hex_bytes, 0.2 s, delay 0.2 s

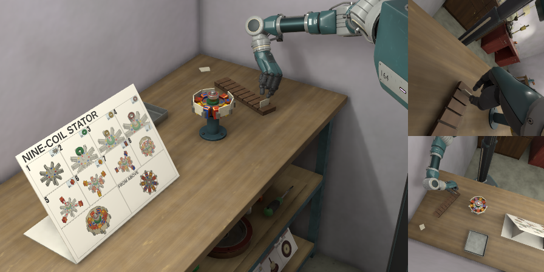R 200 992 1751, -24 96 -17, 60 1 -80, 4, tips 15 32 125, 16 60 125, 7 43 74, -10 41 65, -22 39 60. Base. Camera 1858, -1 55 83, 100 1 0

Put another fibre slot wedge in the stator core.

82580E877800800800F808008198008037EB7FA800800800800800800800800800800800800
